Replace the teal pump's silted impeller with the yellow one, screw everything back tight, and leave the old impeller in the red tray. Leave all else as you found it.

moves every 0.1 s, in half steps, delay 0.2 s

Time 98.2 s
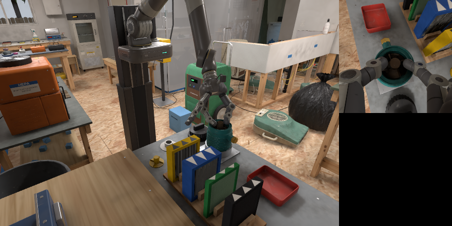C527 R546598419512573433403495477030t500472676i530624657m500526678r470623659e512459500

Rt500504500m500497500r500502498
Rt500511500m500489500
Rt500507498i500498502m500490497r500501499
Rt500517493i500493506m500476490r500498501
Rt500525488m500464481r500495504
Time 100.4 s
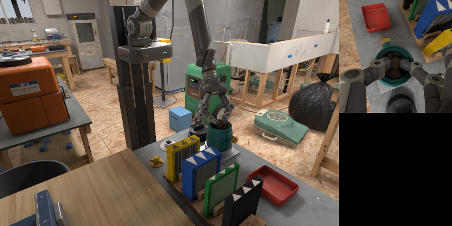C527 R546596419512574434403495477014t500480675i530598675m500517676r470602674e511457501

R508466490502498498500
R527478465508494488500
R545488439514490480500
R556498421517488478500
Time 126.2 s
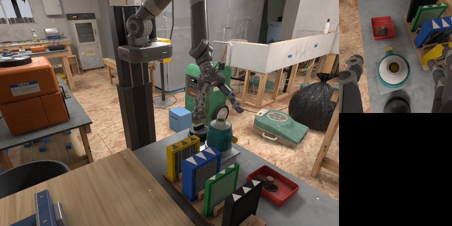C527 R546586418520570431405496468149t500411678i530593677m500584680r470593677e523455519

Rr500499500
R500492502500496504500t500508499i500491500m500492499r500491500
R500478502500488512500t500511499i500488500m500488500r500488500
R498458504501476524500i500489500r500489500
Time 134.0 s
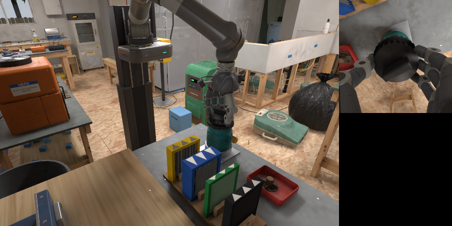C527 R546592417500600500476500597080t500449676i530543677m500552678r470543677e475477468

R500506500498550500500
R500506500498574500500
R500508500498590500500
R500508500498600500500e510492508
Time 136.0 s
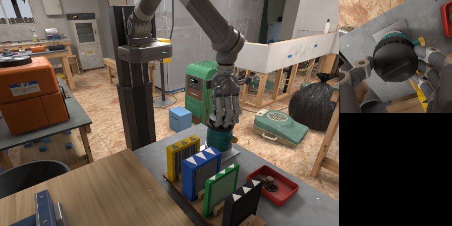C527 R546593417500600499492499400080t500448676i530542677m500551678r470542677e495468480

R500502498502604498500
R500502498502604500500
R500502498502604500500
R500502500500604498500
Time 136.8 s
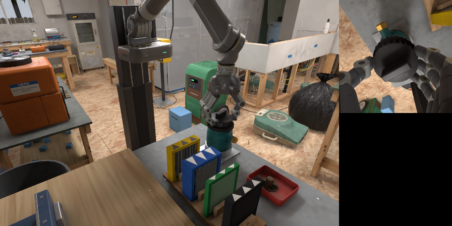C527 R546593417499600500400499509080t500448676i530542677m500551678r470542677e508468488

R500500500500602498500
R500500500498602498500
R500498500498602498500
R500498500498588498500
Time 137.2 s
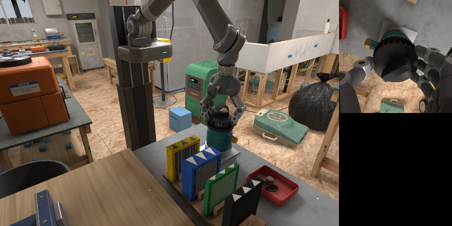C527 R546593417499600500436499577080t500448676i530542677m500551678r470542677e514470493

R500498500498570500500t500527496i500488499m500479498r500488499e533514527
R500498500498542500500t500511499i500495499m500491499r500495499e531514525
Rt500499500i500501500m500501500r500501500
Rt500498500i500502500m500502500r500502500
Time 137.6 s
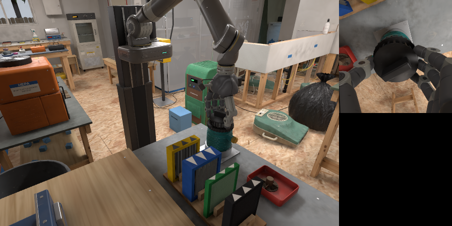C527 R546593417499600501484499599081t500447676i530543678m500551678r470542678e521473497

Rt500497500i500503500m500503500r500503500
Rt500497500i500504500m500503500r500504500
Rt500490500i500516500m500510500r500517500
Rt500488500i500518500m500510500r500519500
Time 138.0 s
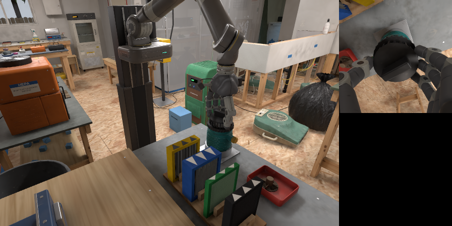C527 R546593417500600500484500599087t500444676i530546678m500554678r470545678e521473498

Rt500493500i500514500m500506500r500514500
Ri500506500
Rr500501500
hold
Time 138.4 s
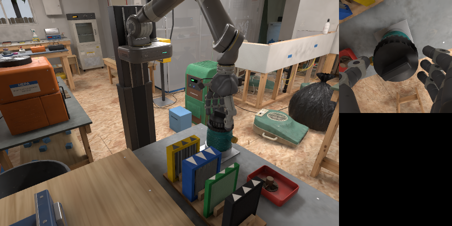C527 R546593417500600500484500599103t500436676i530562678m500563678r470562678e521473498

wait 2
R500500500500474498500e506502504
R500498502500446498500
R500500502500422500500
R498500500500406500500
R500500500500400500500
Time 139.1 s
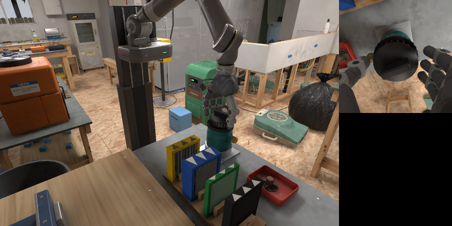C527 R546593417500600500458501591103t500436676i530562678m500563678r470562678e520472497

R500498500500398500500
R500498500500398500500
R500498500500398500500
R500500500500398500500
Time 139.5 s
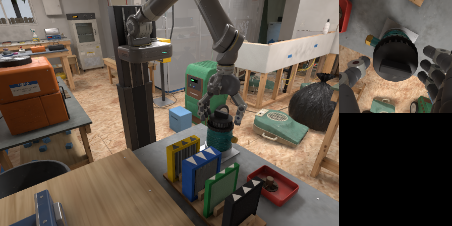C527 R546593417500600500406500535103t500436676i530562678m500563678r470562678e514469493

R500500500500398500500
R500500500500398498500
R500500500500398498500
R498500500500398500500
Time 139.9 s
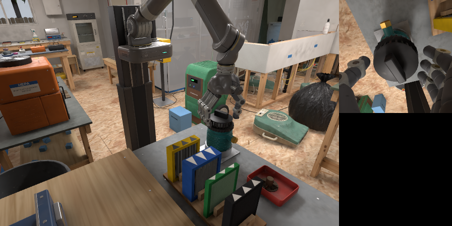C527 R546593417500600500409500458103t500436676i530562678m500563678r470562678e507467488

R500500500500398500500e464498479
R500500500500398500500
R498500500500400500500
R500500500500400500500
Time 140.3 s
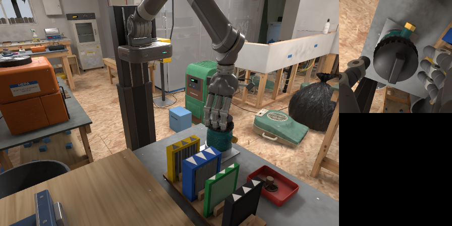C527 R546593417500600500466500406103t500436676i530562678m500563678r470562678e501467484

R500500500500398500500
R500500500500398500500
R498500500500398500500
R500500500500398500500
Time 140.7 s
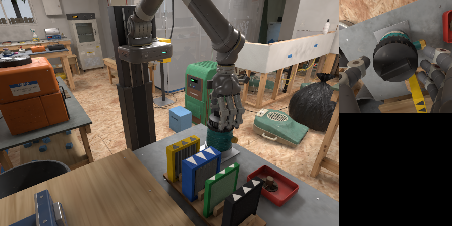C527 R546593417500600500542500409103t500436676i530562678m500563678r470562678e495468480

R500500500500398500500
R500500500500398500500
R500500502500398500500
R500500502500398500500
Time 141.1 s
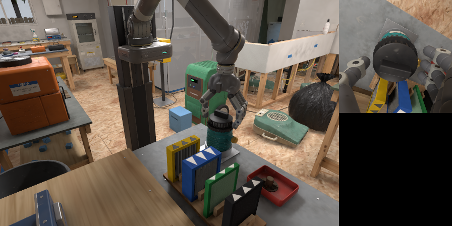C527 R546593417500600500594500465103t500436676i530562678m500563678r470562678e490469477

R500500500500398500500
R498500498500398500500e472514481
R500500500500400500500
R500500500500400500500
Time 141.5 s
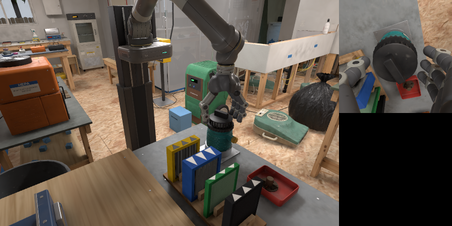C527 R546593417500600500591500542103t500436676i530562678m500563678r470562678e484471474

R500500500500398500500
R500500500500398500500
R500500500500400500500e476516485
R500500500500416500500
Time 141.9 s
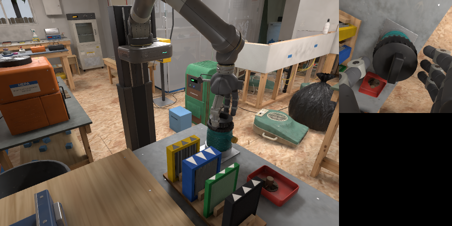C527 R546593417500600500535500594103t500436676i530562678m500563678r470562678e480474471

R500500500500436500500t500504500i500495500m500496500r500495500
R500500500500464500500t500512500i500487500m500488500r500488500
R500500500m500488500r500488500
Ri500488500m500488500r500488500
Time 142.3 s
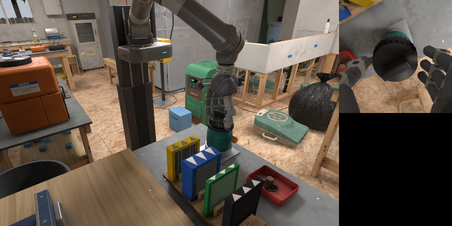C527 R546593417500600500478500597101t500437676i530560678m500561678r470560678e477476469

Rt500501500i500495500m500489500r500495500
Rt500493500i500495500m500501500r500495500
Ri500495500m500501500r500495500
Rt500504500i500497500m500498500r500497500
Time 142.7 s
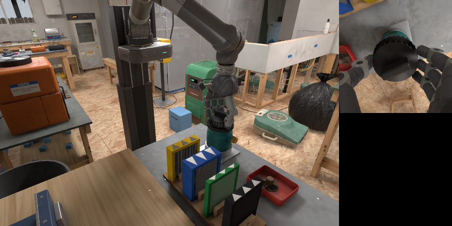C527 R546593417500600500476500597084t500444676i530548678m500551678r470548678e477476469

Rt500519499i500492499m500490499r500492499
Rt500531496i500488498m500483498r500488498
Rt500530495i500487498m500482498r500487498
Rt500532494i500484497m500477497r500484497
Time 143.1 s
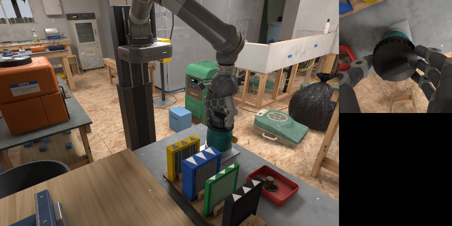C527 R546593417500600500476500597082t500445676i530543678m500551678r470543678e477476469

Ri500483497r500483497
hold
Ri500484498r500484498
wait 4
R500496502
hold
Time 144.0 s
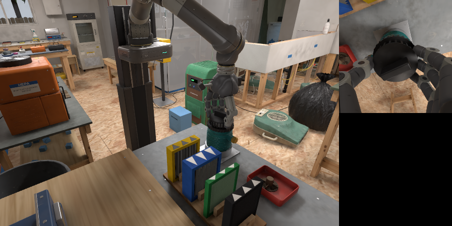C527 R546593417500600501477499597080t500447676i530541678m500550678r470541678e477476469

hold
R500496502498526498500
R500496502498556498500
R500496502500578500500e508492506
R500496502500594500500
R500496502498600500500
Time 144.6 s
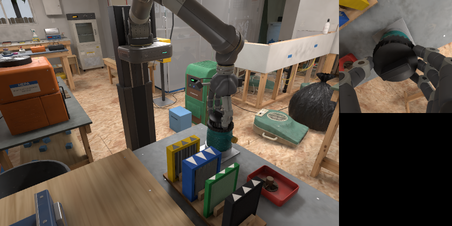C527 R546593417500600501513499599080t500447676i530541678m500550678r470541678e478475470

R500496502498602502500
R500496502500602502500
R500496502500602500500
R500496502500602500500
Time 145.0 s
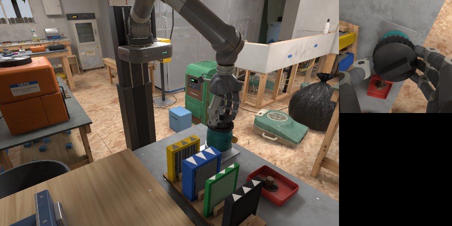C527 R546593417500600500578499562080t500447676i530541678m500550678r470542678e482473472

R500496502500604502500e518490512
R500496502500606502500
R500496502500606500500
R500496502500606502500
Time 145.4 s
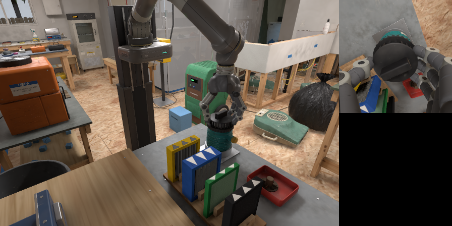C527 R546593417501600500599499487080t500447676i530541678m500550678r470542678e486470475

R500496502502606502500
R500496502502606500500
R500496502500606500500
R500496502502606502500
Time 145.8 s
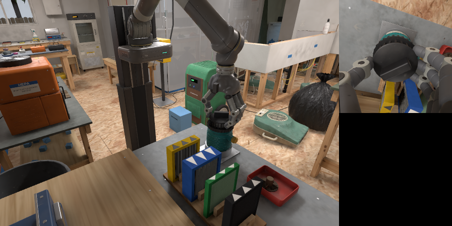C527 R546593417501600500559499419080t500447676i530541678m500550678r470542678e492468478

R502496502502606502500
R502496502502606500500
R502496502502606500500e522498515
R502496502502606500500
